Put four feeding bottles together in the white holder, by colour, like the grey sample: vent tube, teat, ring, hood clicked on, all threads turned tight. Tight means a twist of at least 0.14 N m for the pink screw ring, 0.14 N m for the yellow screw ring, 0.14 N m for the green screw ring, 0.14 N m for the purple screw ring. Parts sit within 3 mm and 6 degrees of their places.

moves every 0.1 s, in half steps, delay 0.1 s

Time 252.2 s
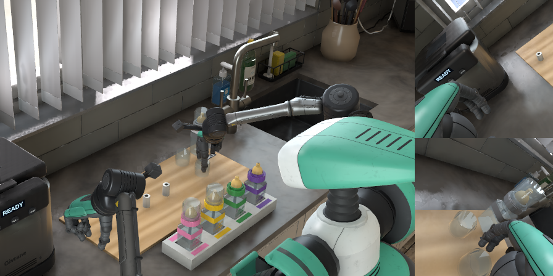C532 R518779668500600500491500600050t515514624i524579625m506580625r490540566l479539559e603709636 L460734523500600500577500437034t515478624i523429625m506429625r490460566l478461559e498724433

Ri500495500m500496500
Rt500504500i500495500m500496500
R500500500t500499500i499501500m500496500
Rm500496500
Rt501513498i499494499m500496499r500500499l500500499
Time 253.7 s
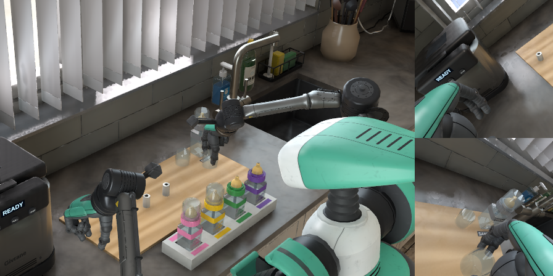C532 R524764654499600501471499596036t515521624i524572625m506572624r490540559l479540553e616703636 L461734522500600500577500437034t515478624i523429625m506429625r490460566l478461559e498724433

R535440408499462498500e556484491
R535440408499462498500r499501499l500501499
R535438408499462498500
R536442410499462498500
R533448416499462498500r500501499
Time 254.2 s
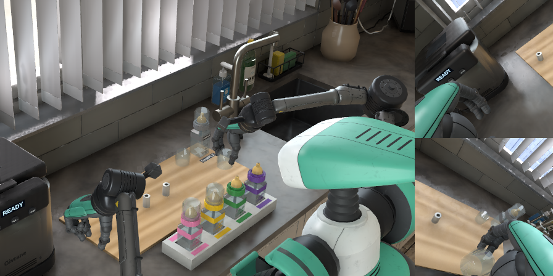C532 R534746628500600501439499579036t515521624i524572625m506572624r490541557l478542551e632699634 L461734522500600500577500437034t515478624i523429625m506429625r490460566l478461559e498724433

R529462426499464498500
R520490448497476499500
R510516470497490499500e509502499
R503520489
hold
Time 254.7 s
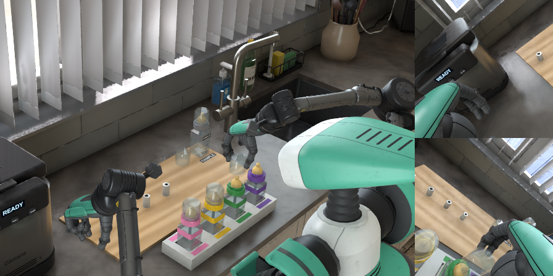C532 R539742614500600500424500565036t515521624i524572625m506572624r490542556l478542551e637700633 L461734522500600500577500437034t515478624i523429625m506429625r490460566l478461559e498724433

R500502500
hold
R500502500
R502514499
R502528499
R503538501
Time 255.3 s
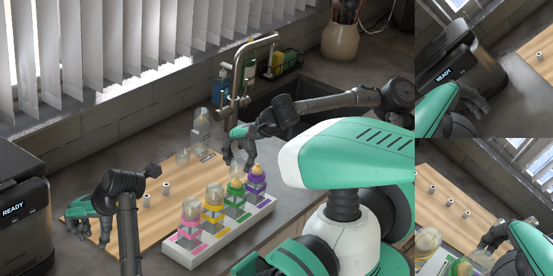C532 R539744614500600500424500565036t515521624i524572625m506572624r490542556l478542551e637700633 L461734523500600500577500437034t515478624i523429625m506429625r490460566l478461559e498724433

R501540502t502531490i498482495m500485495r500501499
R500534500t501524494i498486497m501489497l500500499
R500528500
R500524500t501526493
R502530499t502531491i498485496m500488496
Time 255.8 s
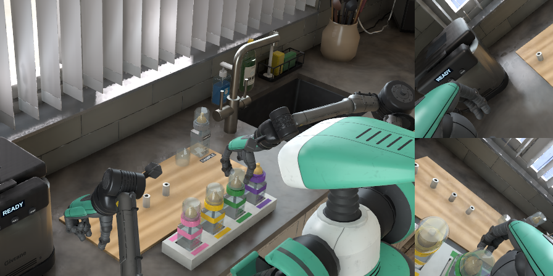C532 R539753614500600500424499565039t515518624i524573625m507572625r490543555l478542551e636703635 L461734523500600500577500437034t515478624i523429625m506429625r490460566l478461559e498724433

R502532499t503534490i498483496m499485496
R502536499t504537488i498481495m499483494
R503522501e499498498
R503506501t504529492i498486497m500487496
R500500500t501510498i499495499m500496499
